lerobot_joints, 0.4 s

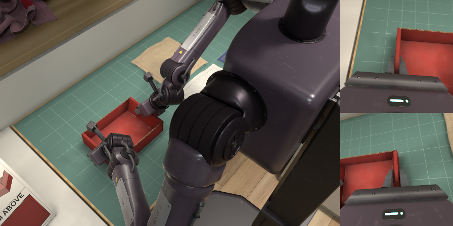R joints 71 14 -122 92 -32 -52 -25, 479 6 41, 60 9 -79, 0 -99 -12, 17. L joints -11 36 -28 105 -1 -48 -136, 464 223 25, 59 1 -81, 0 -100 -1, 9. Torso joints 821. Base. Camera -75 503 979, 39 -47 -79, -75 -67 3
{"right_j1.pos": 71.5, "right_j2.pos": 14.0, "right_j3.pos": -121.6, "right_j4.pos": 91.6, "right_j5.pos": -32.0, "right_j6.pos": -52.3, "right_j7.pos": -24.8, "right_grip.pos": 16, "left_j1.pos": -11.2, "left_j2.pos": 36.3, "left_j3.pos": -27.6, "left_j4.pos": 104.6, "left_j5.pos": -0.7, "left_j6.pos": -48.0, "left_j7.pos": -135.8, "left_grip.pos": 8, "t1.pos": 820.9, "forward.pos": 0.0, "left.pos": 0.0, "turn_left.pos": 0.0}

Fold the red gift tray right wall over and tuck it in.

{"right_j1.pos": 72.7, "right_j2.pos": 15.4, "right_j3.pos": -123.7, "right_j4.pos": 92.9, "right_j5.pos": -26.9, "right_j6.pos": -50.7, "right_j7.pos": -25.8, "right_grip.pos": 6, "left_j1.pos": -11.1, "left_j2.pos": 36.4, "left_j3.pos": -27.9, "left_j4.pos": 104.5, "left_j5.pos": -0.1, "left_j6.pos": -48.0, "left_j7.pos": -136.0, "left_grip.pos": 2, "t1.pos": 820.9, "forward.pos": 0.0, "left.pos": 0.0, "turn_left.pos": 0.0}
